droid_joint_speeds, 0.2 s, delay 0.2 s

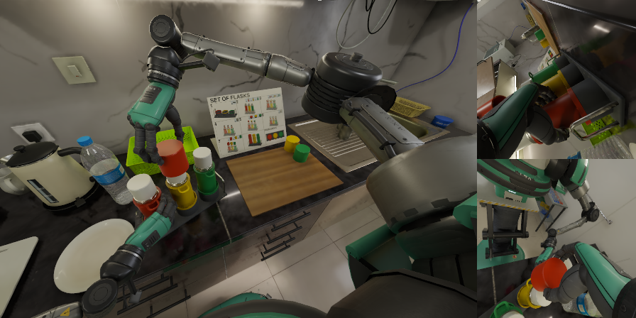R joints 101 23 -86 77 133 -91 -75, 424 3 314, -1 -1 -100, -69 72 0, 61, tips 16 8 124, 24 84 125, 6 84 125, -10 43 56, -22 42 51. L joints 59 60 -108 127 -54 -49 30, 433 98 106, 98 13 -18, -13 99 1, 61, tips 15 -8 124, 21 -84 125, 4 -85 125, -12 -85 121, -28 -84 109. Torso joints 344. Base. Head -23 40. Camera 95 -33 548, 68 -30 -67, -39 -92 1

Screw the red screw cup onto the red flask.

[0.06, -1.08, -0.11, -1.39, -0.03, -0.51, -0.81, 0.52, 0.002, 0.013, -0.005, 0.000, -0.006, -0.004, 0.000, 0.000, 0.000, 0.000, 0.000, 0.000, 0.000, 0.000, 0.000, 0.03, 0.02, 0.01, 0.04, 0.04, 0.01, -0.03, 0.52, 0.000, 0.000, 0.000, 0.000, 0.000, 0.000, 0.000, 0.000, 0.000, 0.000, 0.000, 0.000, 0.000, 0.000, 0.000, -0.013, 0.000, 0.000, 0.00, 0.00, 0.00]
